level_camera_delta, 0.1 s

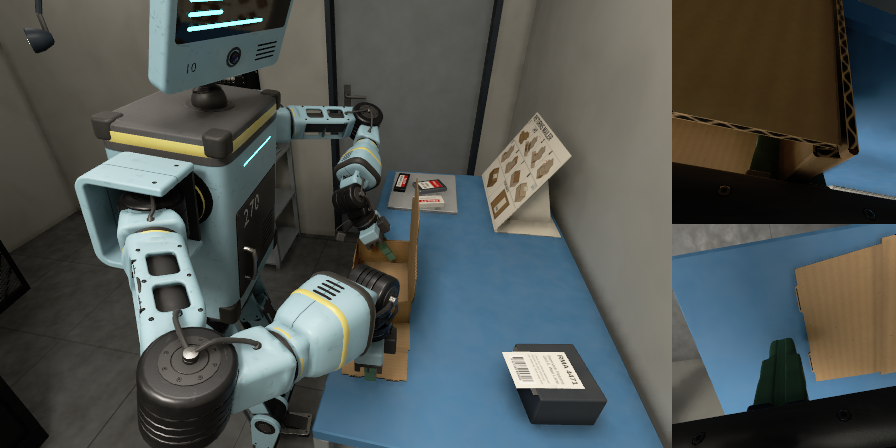R 41 624 455, 0 100 -1, 16 1 99, 0. L 132 643 853, 55 83 -9, 16 0 99, 9. Base. Camera 672, -2 53 85, 100 4 0

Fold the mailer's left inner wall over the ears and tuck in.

R500502501500500500501 L499501501501501500498 B500500500
